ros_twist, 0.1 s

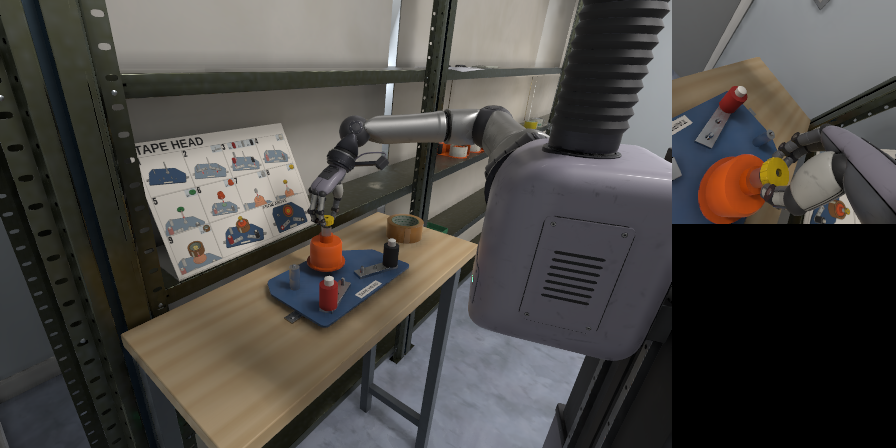R 434 -249 1046, 0 -1 -100, 39 92 -1, 25, tips 10 21 104, 20 58 106, 5 59 105, -8 37 47. Base. Camera 148 438 1370, 33 -85 -41, -93 -37 2

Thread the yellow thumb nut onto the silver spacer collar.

twist: {linear: {x: -0.001, y: 0.003, z: -0.004}, angular: {x: -0.02, y: 0.00, z: -1.87}}
gripper: {position: 0.010}
thumb: {thumb_x: 0.000, thumb_y: 0.000, thumb_z: 0.000}
index: {index_x: 0.000, index_y: 0.000, index_z: 0.000}
middle: {middle_x: 0.000, middle_y: 0.000, middle_z: 0.000}
ring: {ring_x: 0.000, ring_y: 0.000, ring_z: 0.000}
cmd_vel: {linear: {x: 0.000, y: 0.000}, angular: {z: 0.00}}
